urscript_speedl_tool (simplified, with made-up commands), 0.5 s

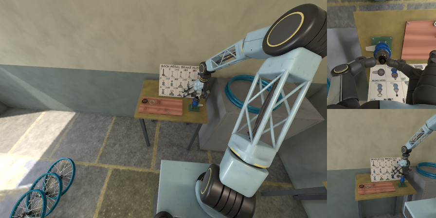R 280 728 678, 0 100 1, -98 0 18, 24, tips 0 -25 158, 30 124 157, 0 22 160, -30 124 157. Camera 867, 0 79 61, 100 0 0

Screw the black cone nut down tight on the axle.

speedl(in_tool([0.000, -0.003, -0.001, 0.01, 0.01, -1.84]), a=5)
rq_move(215)
set_thumb([0.000, 0.000, 0.000])
set_index([0.000, 0.000, 0.000])
set_middle([0.000, 0.000, 0.000])
set_ring([0.000, 0.000, 0.000])
